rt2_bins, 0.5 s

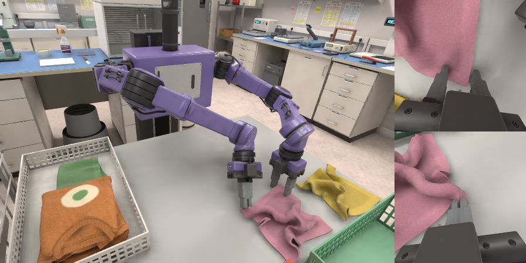R 579 -7 802, 60 -32 -74, -31 -94 16, 3. L 578 149 795, 6 -4 -100, -100 -7 -6, 41. Base. Camera 891 -393 1319, -72 47 -51, 51 86 5

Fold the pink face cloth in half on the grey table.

0 128 128 128 128 128 128 243 133 129 128 128 127 128 185 128 128 128
